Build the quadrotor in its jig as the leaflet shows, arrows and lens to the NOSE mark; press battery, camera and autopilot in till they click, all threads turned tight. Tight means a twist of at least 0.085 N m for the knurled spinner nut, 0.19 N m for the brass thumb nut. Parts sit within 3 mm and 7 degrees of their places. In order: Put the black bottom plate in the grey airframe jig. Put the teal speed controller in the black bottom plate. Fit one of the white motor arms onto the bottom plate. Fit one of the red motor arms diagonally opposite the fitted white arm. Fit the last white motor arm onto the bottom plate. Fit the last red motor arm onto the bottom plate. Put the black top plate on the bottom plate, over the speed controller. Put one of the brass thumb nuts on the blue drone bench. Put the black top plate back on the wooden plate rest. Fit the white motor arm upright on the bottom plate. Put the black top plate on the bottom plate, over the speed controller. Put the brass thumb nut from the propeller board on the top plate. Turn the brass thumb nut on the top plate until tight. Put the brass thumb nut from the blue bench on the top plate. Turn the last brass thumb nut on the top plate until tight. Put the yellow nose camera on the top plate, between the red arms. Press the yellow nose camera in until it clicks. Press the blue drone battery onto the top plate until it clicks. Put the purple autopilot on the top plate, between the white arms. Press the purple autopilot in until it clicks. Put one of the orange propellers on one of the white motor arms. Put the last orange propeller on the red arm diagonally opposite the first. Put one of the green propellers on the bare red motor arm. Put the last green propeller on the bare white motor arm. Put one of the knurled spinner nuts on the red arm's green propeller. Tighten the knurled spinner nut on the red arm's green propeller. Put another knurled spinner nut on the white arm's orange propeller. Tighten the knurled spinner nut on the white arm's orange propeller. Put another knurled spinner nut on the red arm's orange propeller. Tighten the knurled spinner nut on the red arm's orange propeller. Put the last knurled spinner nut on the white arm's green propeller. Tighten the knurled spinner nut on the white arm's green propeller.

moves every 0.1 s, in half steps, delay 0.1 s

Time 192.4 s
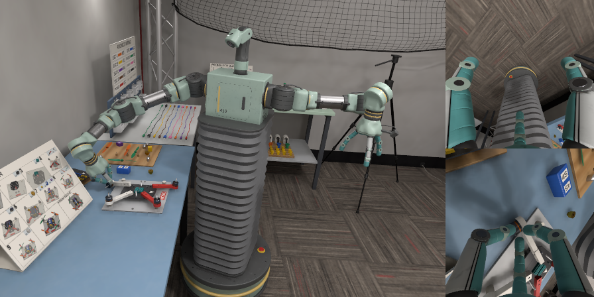C524 R384689572526586544591463518017t500483647i514508646m486508646e397618607 L648625537500600500480500402142t500582647i571459647m429459647e669590600

Rt500505500i496498500m504498500
Rt500506500i496498500m505497500
Rt500506500i496498500m505497500
Rt500501500i496497500m505497500
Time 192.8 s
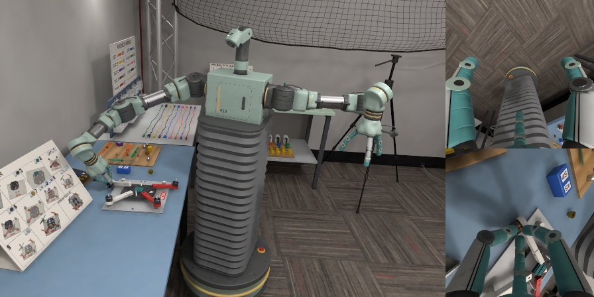C524 R384689572526586544591463518009t500488647i511507647m489506647e397618607 L648625537500600500480500402142t500582647i571459647m429459647e669590600

Ri496497500m505497500
Ri496497500m504497500
R500496502t500493500i507504500m492505500
R498494500t500485499i514509499m484510499
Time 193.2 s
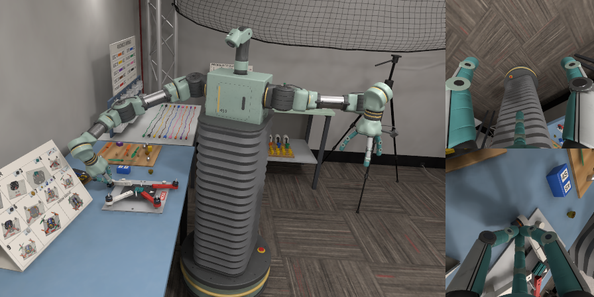C524 R384689572526586544591463518002t500489647i508504647m494503648e397618607 L648625537500600500480500402142t500582647i571459647m429459647e669590600

R498490498t500483499i517511499m482511499
R498488496i513508500
R498488498502502500500t500494500
R498490498506504502500m497502500
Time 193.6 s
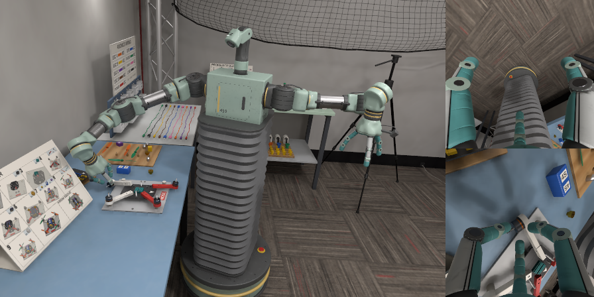C524 R384688571526586544591463518039t500472646i524514646m477514646e397617607 L648625537500600500480500402142t500582647i571459647m429459647e669590600

R498490500510506504500
R500492500516508504500
R500496500520510506500
R500500500524512506500
